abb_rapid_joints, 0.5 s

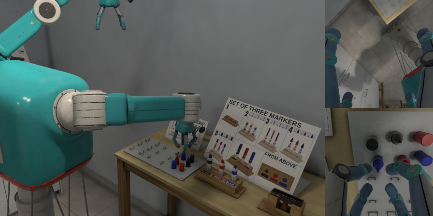R joints 73 44 -81 64 90 -74 -94, 566 -285 81, -1 -1 -100, -62 78 0, 32, tips 0 -23 123, 22 0 123, 0 23 123, -23 0 123. L joints 139 13 -138 18 -11 116 -61, 476 51 578, 0 0 -100, 0 -100 0, 126, tips 0 73 123, 73 0 123, 0 -73 123, -73 0 123. Torso joints 493. Base. Camera -488 -851 751, 77 51 -38, 56 -83 3
T_ROB_R: MoveAbsJ [73.0,44.2,-81.4,64.2,89.6,-73.9,-94.5], vmax, fine, tool0;
T_ROB_R: g_MoveTo 32.2;
T_ROB_R: Set_thumb [0.0,-22.9,123.4];
T_ROB_R: Set_index [22.2,0.0,122.6];
T_ROB_R: Set_middle [0.0,22.7,123.2];
T_ROB_R: Set_ring [-22.9,0.0,123.2];
T_ROB_L: MoveAbsJ [139.2,12.6,-137.7,17.5,-10.7,116.3,-61.1], vmax, fine, tool0;
T_ROB_L: g_MoveTo 126.1;
T_ROB_L: Set_thumb [0.0,72.7,123.1];
T_ROB_L: Set_index [72.8,0.0,123.1];
T_ROB_L: Set_middle [0.0,-72.8,123.1];
T_ROB_L: Set_ring [-72.8,0.0,123.1];
Set_torso [493.1];
Set_base [0.0,0.0,0.0];

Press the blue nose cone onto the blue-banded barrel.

T_ROB_R: MoveAbsJ [72.0,43.2,-81.6,62.9,88.9,-72.7,-95.0], vmax, fine, tool0;
T_ROB_R: g_MoveTo 32.6;
T_ROB_R: Set_index [22.4,0.0,122.6];
T_ROB_R: Set_middle [0.0,23.2,123.2];
T_ROB_R: Set_ring [-23.0,0.0,123.2];
T_ROB_L: MoveAbsJ [139.0,12.4,-137.7,17.1,-10.7,116.6,-61.2], vmax, fine, tool0;
Set_base [-0.2,0.0,0.0];
